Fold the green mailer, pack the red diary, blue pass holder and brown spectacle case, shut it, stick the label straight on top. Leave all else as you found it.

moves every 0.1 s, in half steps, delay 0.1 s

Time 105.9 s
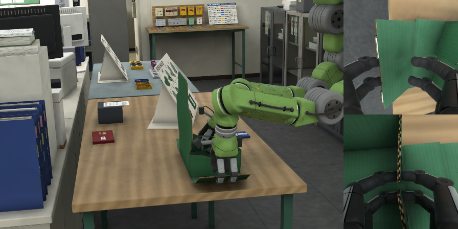C515 R518649680443582497495500600000t519492630i518506631m482506628r482494628e625605709 L529640594495597524489476596037t519523631i518470631m482470631r482520631e604592602

L497490525489498505500t500498500r500495500
L497494525485498507500t500498500r500495500
L497496525484500509500i500501500r500495500
L499498523485500507500i500499500r500495500
L499500519485500507500t500499500r500495500
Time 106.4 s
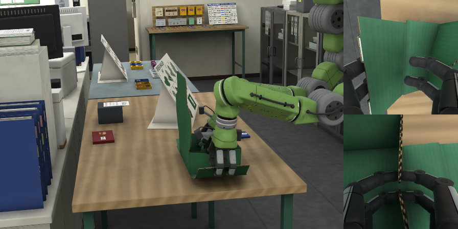C515 R517649680443582497495501600000t519492630i518506631m482506628r482494628e625605709 L528639600489599512489487598036t519520631i518468632m482470631r482513631e607594607

L499502516485500507500t500498500r500495500
L499502516487500505500m500501499r500495500
L499502512491500503500r500495500
L500502507493500503500t500498500m500499500r500496500
hold
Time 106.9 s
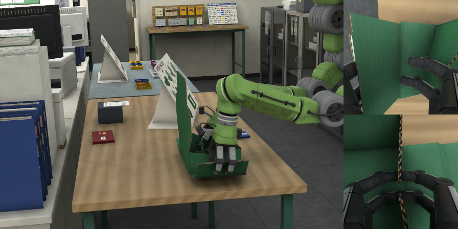C515 R517649680443582497495501600000t519492630i518506631m482506628r482494628e625605709 L527639603484599502489497599037t519518631i518465632m482468631r482506631e611596611

L501502503497500501500
Lt500499500
L501502503497500501500
Lt500499500
L501502503497500501500t500499500
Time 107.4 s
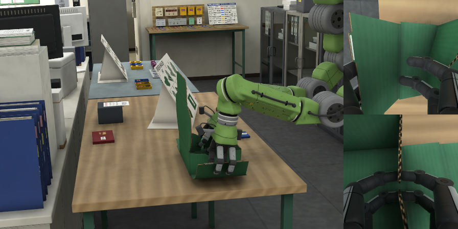C515 R517649680443582497495500600000t519492630i518506631m482506628r482494628e625605709 L527640603483599499489499599035t519516631i518464632m482467631r482504631e611597612

L499502504497500501500t500499500
L499500504497500501500t500499500
L501500503497500501500
Lt500499500
Lt500504500r500499500
